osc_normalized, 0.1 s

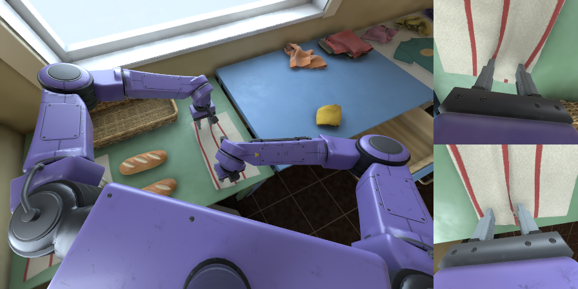R 295 17 814, 1 -1 -100, 60 -80 1, 47. L 504 173 813, 0 -1 -100, -60 80 -1, 43. Base. Head 14 63. Camera 112 16 1426, 44 11 -89, 25 -97 0

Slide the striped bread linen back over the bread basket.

[0.023, -0.033, 0.048, 0.000, 0.000, 0.000, 0.01, 0.023, -0.032, 0.046, 0.000, 0.000, 0.000, 0.11, 0.000, 0.000, 0.000, 0.000, 0.000]
